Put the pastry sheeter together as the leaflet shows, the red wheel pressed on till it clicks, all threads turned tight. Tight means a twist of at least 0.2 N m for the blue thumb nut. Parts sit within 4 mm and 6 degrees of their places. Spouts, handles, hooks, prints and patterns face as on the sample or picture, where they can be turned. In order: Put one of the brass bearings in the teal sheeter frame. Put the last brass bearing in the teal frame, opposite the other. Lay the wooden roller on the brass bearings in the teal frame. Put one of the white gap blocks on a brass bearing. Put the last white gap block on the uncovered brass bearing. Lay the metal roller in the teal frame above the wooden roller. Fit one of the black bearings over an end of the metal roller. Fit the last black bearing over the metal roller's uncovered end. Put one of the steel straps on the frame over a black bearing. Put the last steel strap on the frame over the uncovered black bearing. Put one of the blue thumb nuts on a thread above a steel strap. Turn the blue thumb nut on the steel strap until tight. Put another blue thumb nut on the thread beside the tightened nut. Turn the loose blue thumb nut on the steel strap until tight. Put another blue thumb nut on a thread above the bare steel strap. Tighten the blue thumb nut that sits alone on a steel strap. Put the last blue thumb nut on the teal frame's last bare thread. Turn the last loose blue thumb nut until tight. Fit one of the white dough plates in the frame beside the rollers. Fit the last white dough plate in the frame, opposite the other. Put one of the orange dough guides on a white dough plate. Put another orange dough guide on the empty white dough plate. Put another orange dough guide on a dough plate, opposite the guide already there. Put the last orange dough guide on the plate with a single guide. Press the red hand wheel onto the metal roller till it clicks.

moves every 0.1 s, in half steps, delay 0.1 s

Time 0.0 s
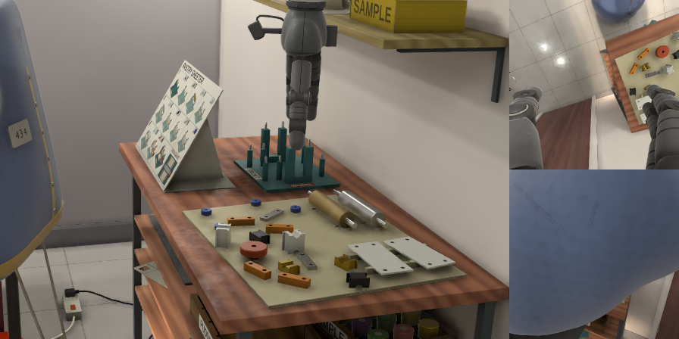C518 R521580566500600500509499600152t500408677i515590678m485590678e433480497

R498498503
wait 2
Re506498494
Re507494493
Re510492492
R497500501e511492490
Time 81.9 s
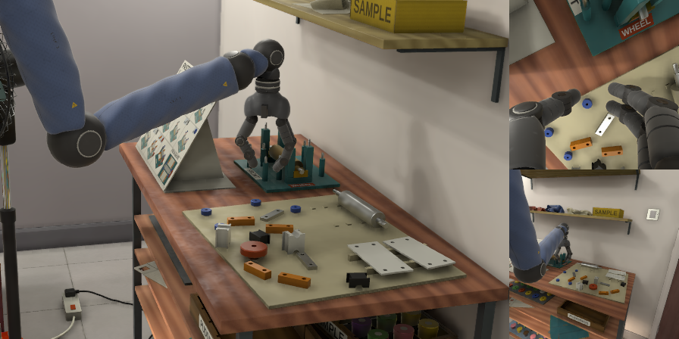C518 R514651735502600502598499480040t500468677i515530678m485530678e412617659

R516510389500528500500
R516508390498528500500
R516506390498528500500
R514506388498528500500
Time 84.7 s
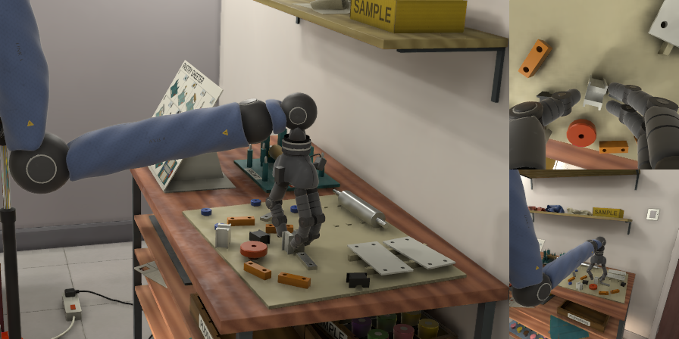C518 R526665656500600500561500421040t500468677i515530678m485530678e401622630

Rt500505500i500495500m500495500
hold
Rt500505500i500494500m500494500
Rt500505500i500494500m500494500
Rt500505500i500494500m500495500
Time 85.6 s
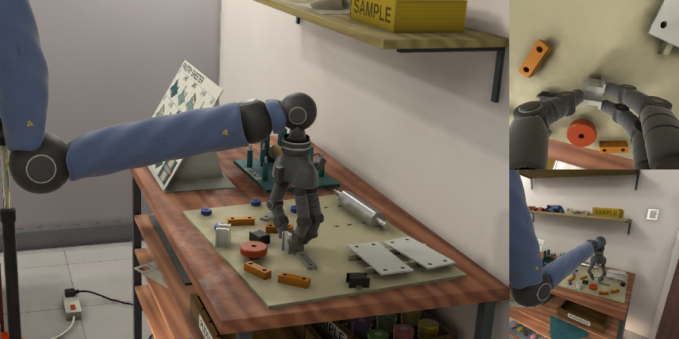C518 R526665656500600500561500421026t500474677i515524679m485519679e401622630

Rt500512497i500491498m500496498
Rt500513496i500491497m500492497
Ri500490497
hold
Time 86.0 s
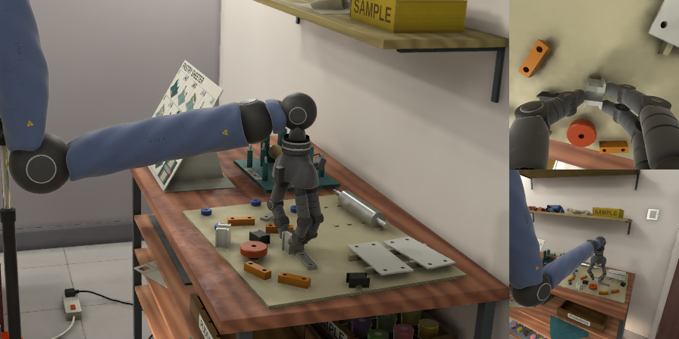C518 R526665656500600500561500421023t500476677i515523678m485520678e401622630

hold
R498482500
R497468503500502500500
R501456521500504500500
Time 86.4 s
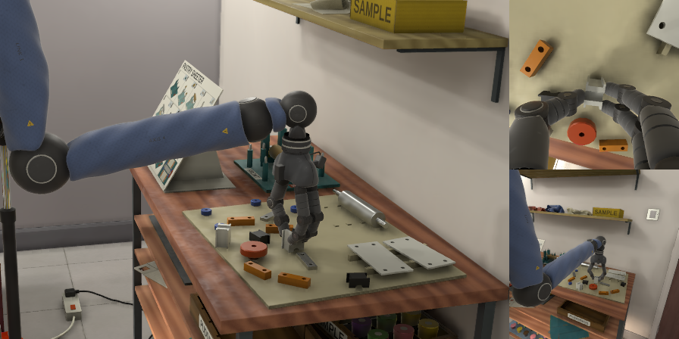C518 R526663656500600500561500421023t500476677i515522678m485520678e401622630

R504452542500504500500
R508456572500506500500
R511466596500506500500
R512476604500506500500
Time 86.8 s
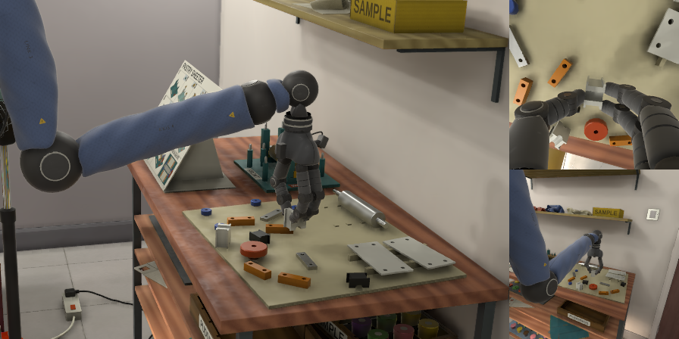C518 R528655668500600500558499418023t500476677i515522678m485520678e406621629

R512484606500506500500
R511484608502506499500
R511484608502506499500
R513482611502506500500
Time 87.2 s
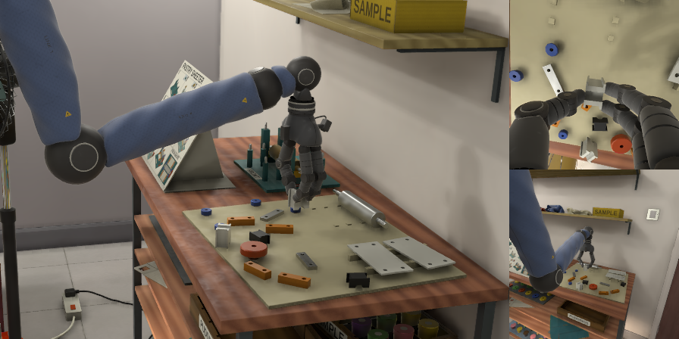C518 R531652691500600499554499416023t500476677i515522678m485520678e416618635

R513482611502506500500
R511480608502506499500
R511476608502506499500
R511474608502506499500
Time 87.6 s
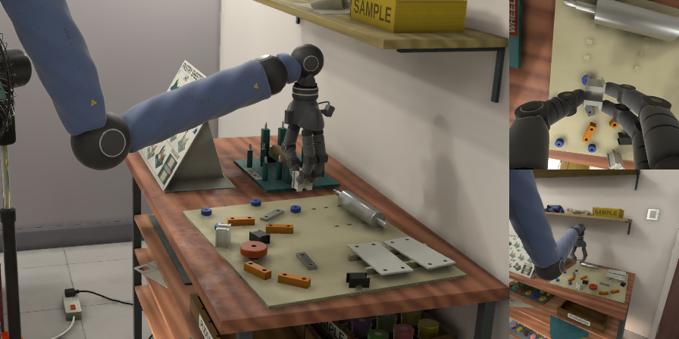C518 R534648715500600499550499414023t500476677i515522678m485520678e427614646

R510474606500506498500
R510474606500506498500
R510474606502508499500
R508474607502508500500
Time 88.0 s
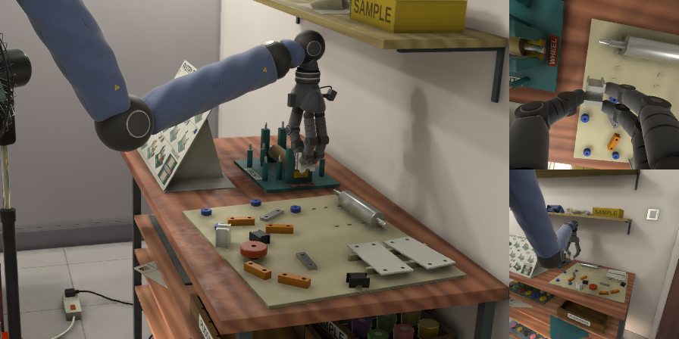C518 R537644738501600498546498411023t500476677i515522678m485520678e436608660

R505476600502506500500
R497478590502504499500
R489482576502504499500
R486488556502504499500
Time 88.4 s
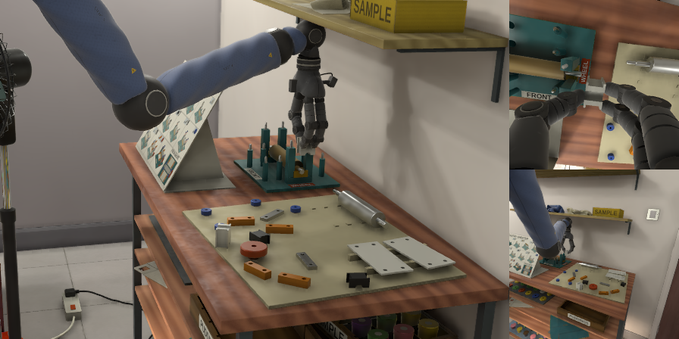C518 R538640759500600498542498409023t500476677i515522678m485520678e442601675

R488490540
R486494531
R487494528
R492496516500502500500
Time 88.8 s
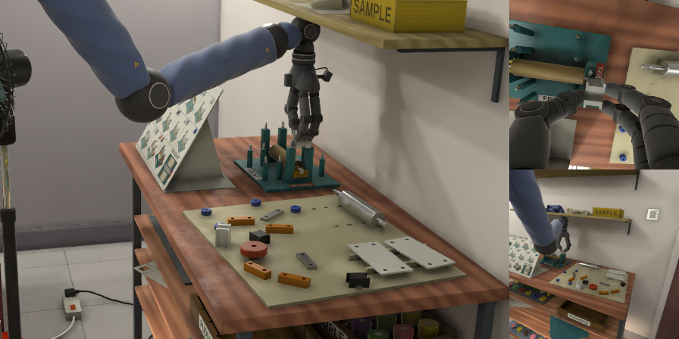C518 R535639768501600499541499409023t500476677i515522678m485520678e443598681

hold
hold
hold
R496500499501498502500
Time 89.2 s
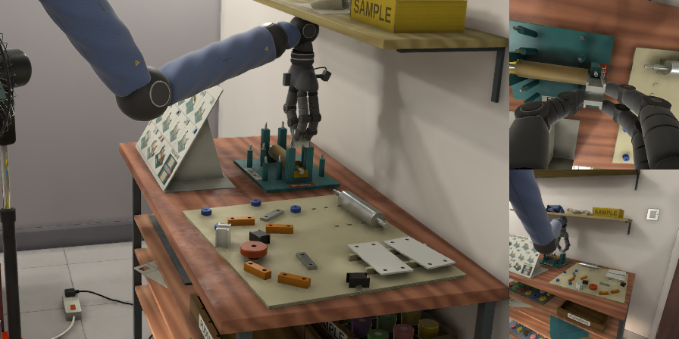C518 R535639770501600499540499408023t500476677i515522678m485520678e443597683

R496506499501498504500
R496510499
R498512500500500502500
R497522497
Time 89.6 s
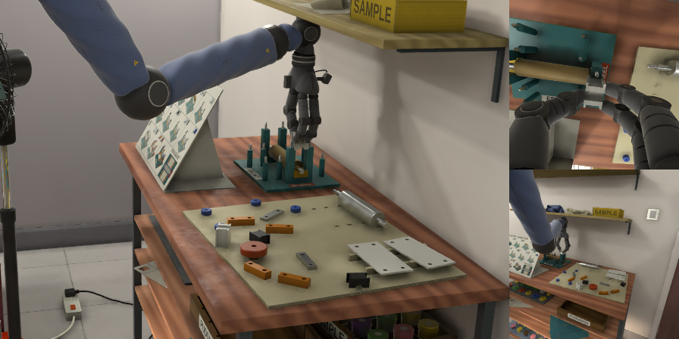C518 R535641770498600499541500409023t500476677i515522678m485520678e442597684

R497530497
R497536497
R496540499
R496536499
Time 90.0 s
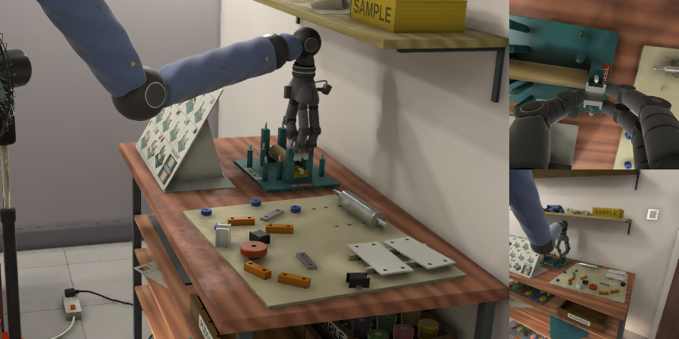C518 R535648770498600499541500409023t500476677i515522678m485520678e440598685

R497530497
R497520497
R497512497
hold
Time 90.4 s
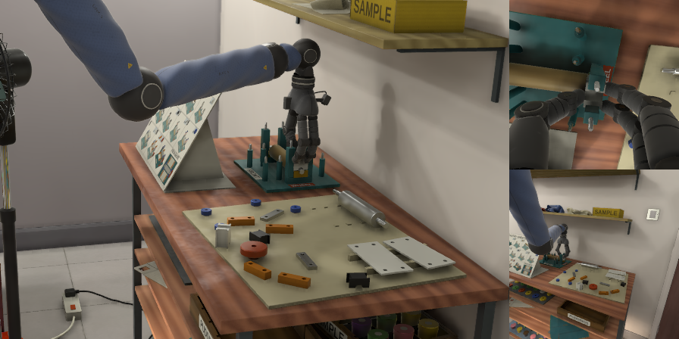C518 R535655770498600499541500409023t500476677i515522678m485520678e438599686

hold
R496498499
R496496499t500508497i500493498m500494498
Rt500503499i500497499m500498499
Rt500499500i500501500m500501500
Rt500498500i500502500m500502500
Rt500497500i500503500m500503500
Rt500496500i500504500m500504500
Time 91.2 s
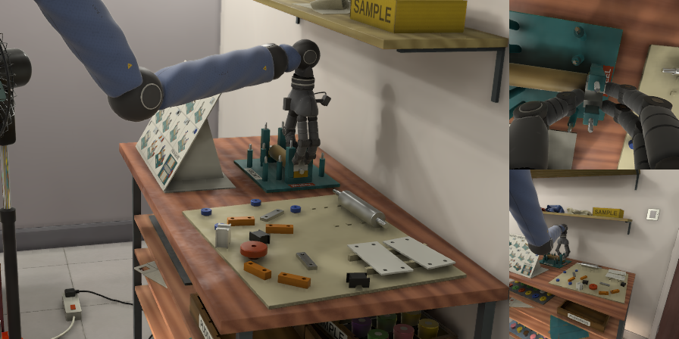C518 R535655770498600499541500409026t500474677i515524678m485521678e438599686

Rt500495500i500504500m500506500
Rt500497500m500505500
hold
hold
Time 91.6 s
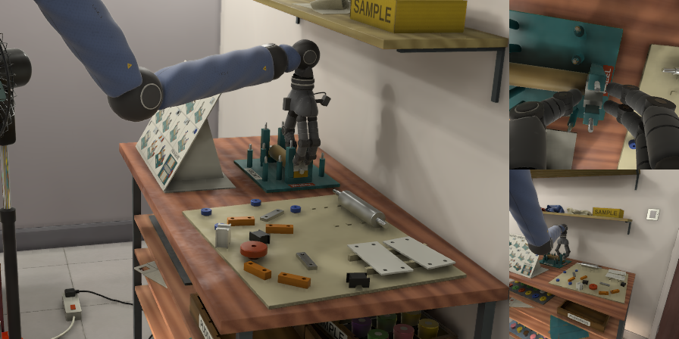C518 R535655770498600499541500409035t500470677i515528678m485527678e438599686

hold
hold
R499482498
R499468498
R498454500
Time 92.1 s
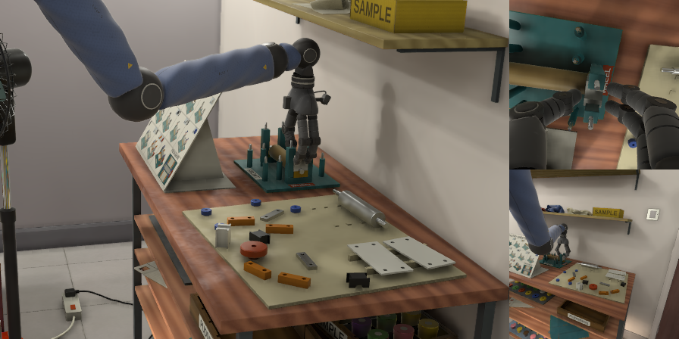C518 R535653769498600499541500409036t500470677i515528678m485528678e439599686

R496448499
R495454497
R489466493
R473480485500498500500
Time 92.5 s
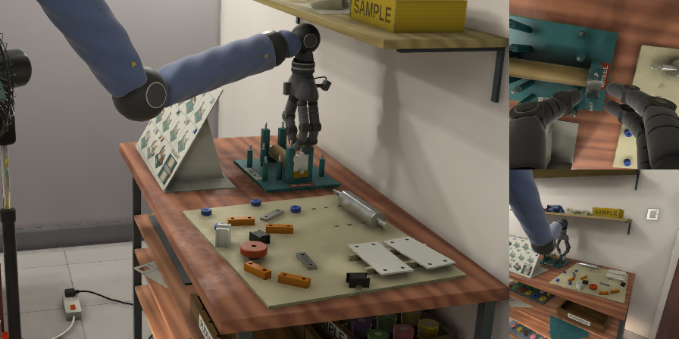C518 R534644769498600499541500409036t500470677i515528678m485528678e441598684

R459488473
R458498456502498500500e468530465
R469504443e467530460
R493512430
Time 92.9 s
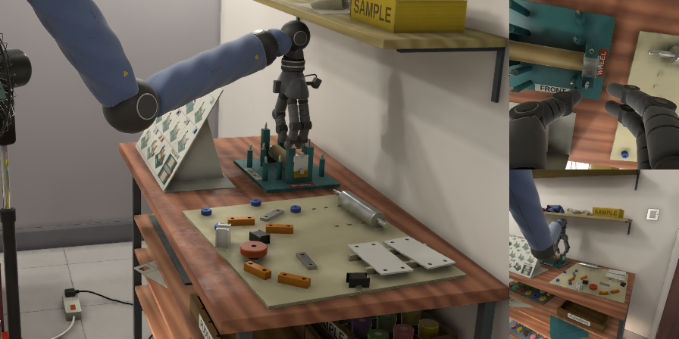C518 R527643762499600500542501409036t500470677i515528678m485528678e437603677

R521516419500500500500
R545516414
R557514415498500500500
R562506421
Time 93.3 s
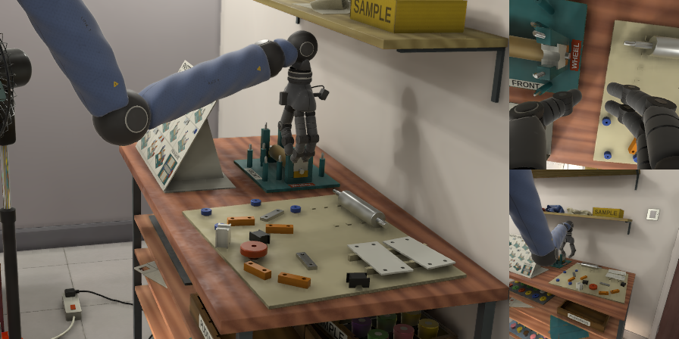C518 R533647745498600501542502409036t500469677i515528678m485528678e434607668

R564502419
R564502419498502500500
R562502419
R554506427
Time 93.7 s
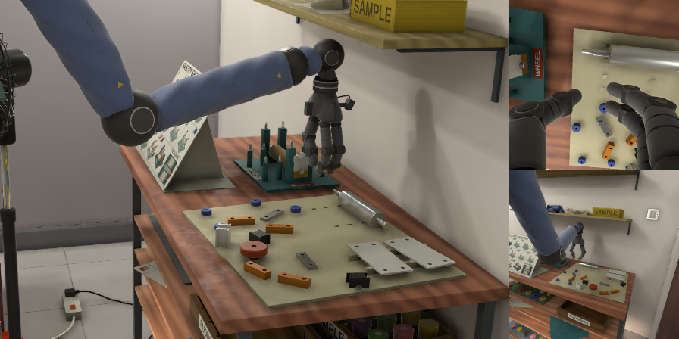C518 R548648728498600500541501409036t500470677i515528678m485528678e439606663

R547510438
R534510455498500500500
R522508471
R508504485
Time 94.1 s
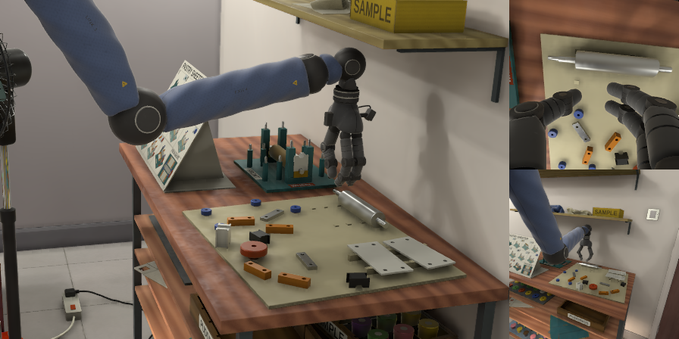C518 R557651716497600500541501409036t500470677i515528678m485528678e443604660

hold
hold
hold
B501501500
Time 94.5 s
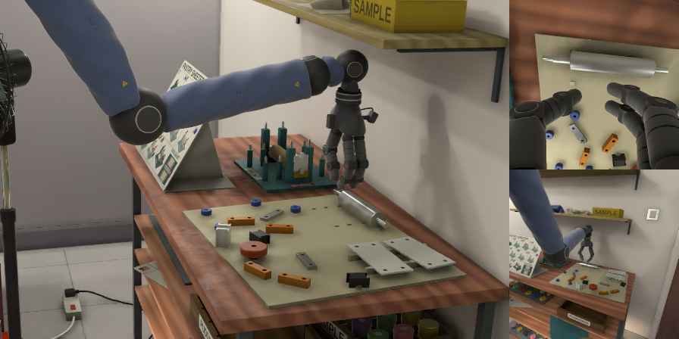C518 R558652715498600499541500409036t500469677i515528678m485528678e443604660

B505508494
R498496500 B512521483
B520533472
B525541466
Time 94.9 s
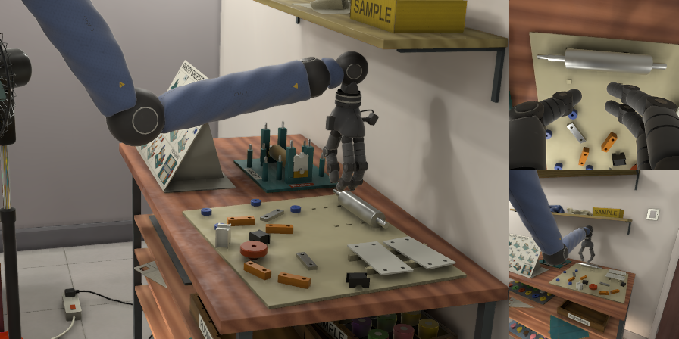C518 R557652712498600500538501408036t500469677i515528678m485528678e441604661

B526543465
B524539468
B517528477
B508514489
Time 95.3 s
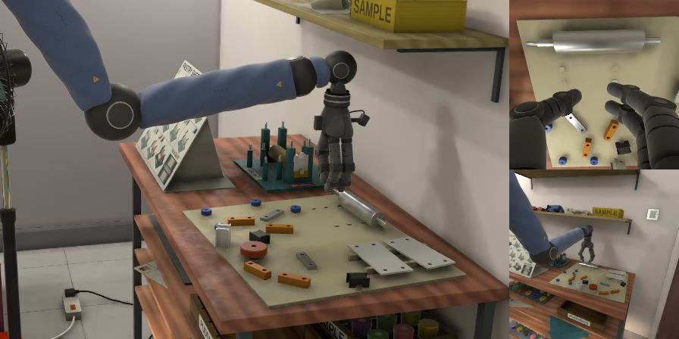C518 R550651706498600499529500404036t500469677i515528678m485528678e431604665

hold
hold
hold
hold
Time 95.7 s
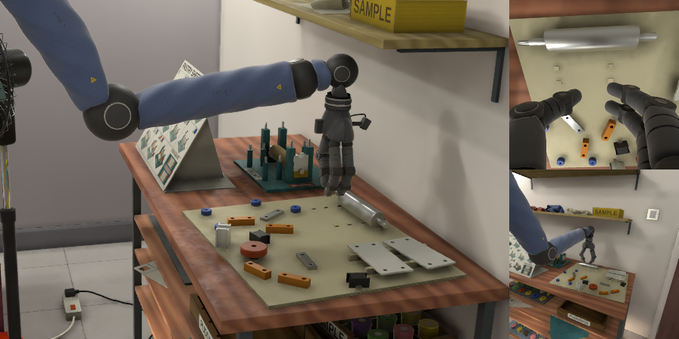C518 R551652703498600500528501404036t500469677i515528678m485528678e429604666

hold
hold
hold
hold
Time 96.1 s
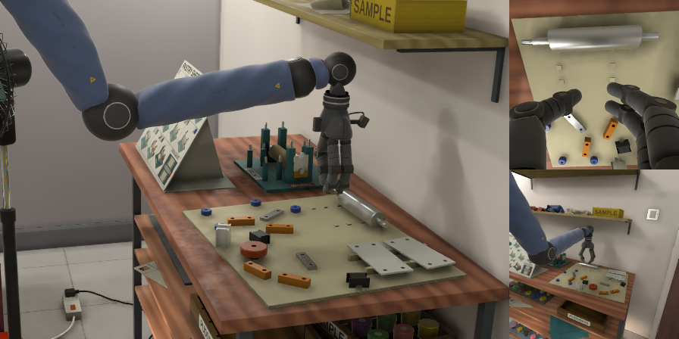C518 R550652705498600499528500404036t500469677i515528678m485528678e429604666

hold
R485498492500494500500
R472500483500488498500
R453504471500480498500
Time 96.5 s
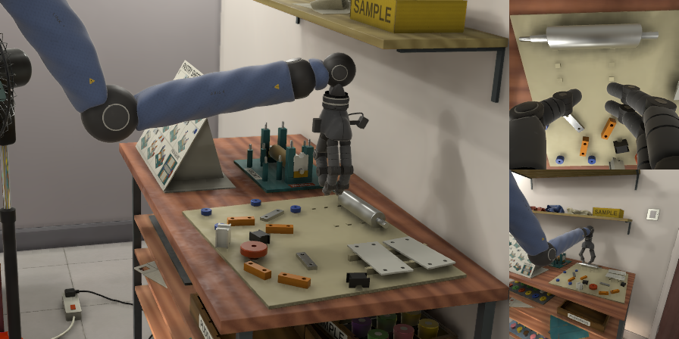C518 R548652703498600499531500405036t500469677i515528678m485528678e428605665

R442504461500474498500
R433506452500468498500
R427508450500466500500
R425508449500466500500
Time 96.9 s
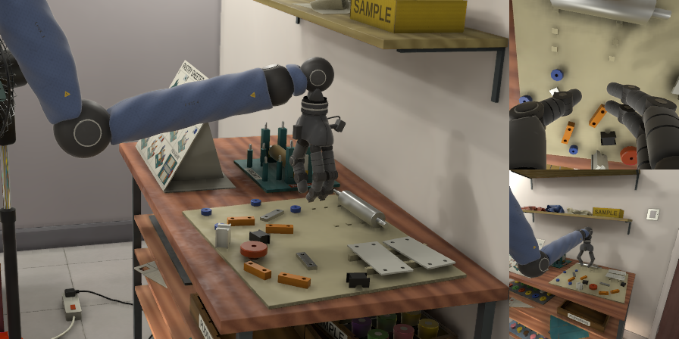C518 R536654695500600500550500413036t500469677i515528678m485528678e415612659

R425506449500466500500t500498500i500502500m500502500
R423504449500464498500
R421502449498464498500t500499500m500502500
R419500449498464500500
